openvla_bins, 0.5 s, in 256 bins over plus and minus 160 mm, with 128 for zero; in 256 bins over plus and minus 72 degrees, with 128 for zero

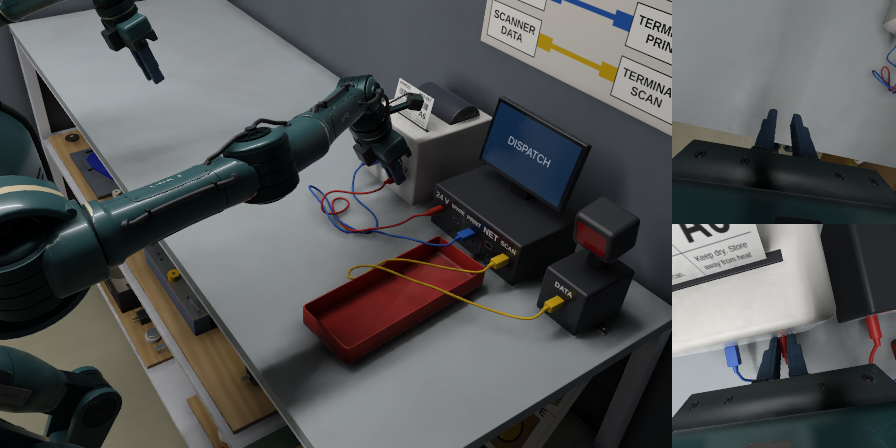R 110 -91 1276, 36 57 74, 55 51 -66, 11. L -346 -283 1302, 29 71 64, 63 36 -69, 20. Base. Camera 754, 3 -79 -61

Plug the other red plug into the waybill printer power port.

126 129 127 128 128 128 60 128 128 128 128 128 128 47 128 128 128
